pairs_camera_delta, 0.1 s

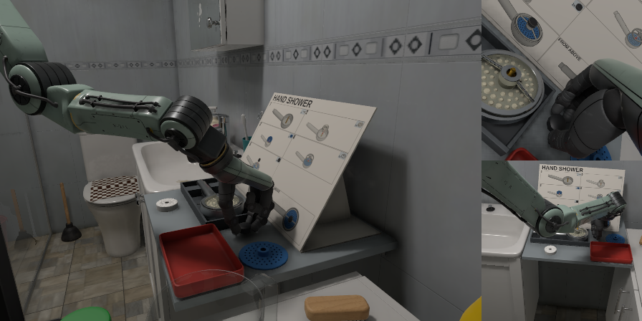R 9 132 681, 2 96 28, 85 -17 50, 22, tips 18 34 149, 30 76 150, 7 75 150, -13 51 67. Base. Camera 342, -2 -96 -28

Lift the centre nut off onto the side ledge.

position x=-1 y=+4 z=+2 rotation rx=-0.2 ry=+0.0 rz=-0.2 grip=-15 thumb thumb_x=+2 thumb_y=+11 thumb_z=-3 index index_x=-1 index_y=-7 index_z=-2 middle middle_x=+0 middle_y=-3 middle_z=-1 ring ring_x=+0 ring_y=+0 ring_z=+0
